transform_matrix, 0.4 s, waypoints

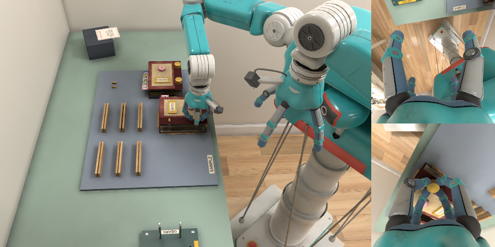R 266 -367 70, 0 0 -100, 71 -70 0, 19, tips 0 -16 123, 16 0 123, 0 16 124, -16 0 123. L 352 -36 396, 0 0 -100, 0 -100 0, 126, tips 0 73 123, 73 0 123, 0 -73 123, -73 0 123. Base. Camera 797 151 883, -45 -48 -75, -76 65 3
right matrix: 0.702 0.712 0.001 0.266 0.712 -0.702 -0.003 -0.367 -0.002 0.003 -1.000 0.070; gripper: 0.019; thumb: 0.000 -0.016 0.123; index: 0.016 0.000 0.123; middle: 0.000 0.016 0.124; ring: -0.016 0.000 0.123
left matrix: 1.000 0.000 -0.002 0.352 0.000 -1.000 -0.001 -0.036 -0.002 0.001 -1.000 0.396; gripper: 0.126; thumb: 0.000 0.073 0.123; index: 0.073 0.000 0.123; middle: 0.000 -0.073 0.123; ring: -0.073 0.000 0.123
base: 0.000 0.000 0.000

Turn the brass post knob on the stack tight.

right matrix: 0.709 0.705 0.000 0.266 0.705 -0.709 -0.003 -0.367 -0.002 0.002 -1.000 0.070; gripper: 0.028; thumb: 0.000 -0.021 0.122; index: 0.022 0.000 0.122; middle: 0.000 0.021 0.123; ring: -0.021 0.000 0.122
